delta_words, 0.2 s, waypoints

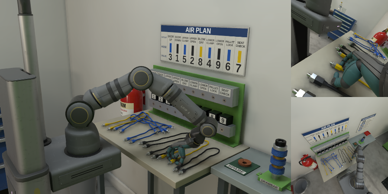R 112 578 1020, -26 94 -22, -64 0 77, 13, tips 15 21 90, 14 57 91, 5 37 63. Base. Camera 1426, 0 28 96, 100 0 0

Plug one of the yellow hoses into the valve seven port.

R down 1 tipaway 0 close 5t500504500i500496500m500499500 B500500500
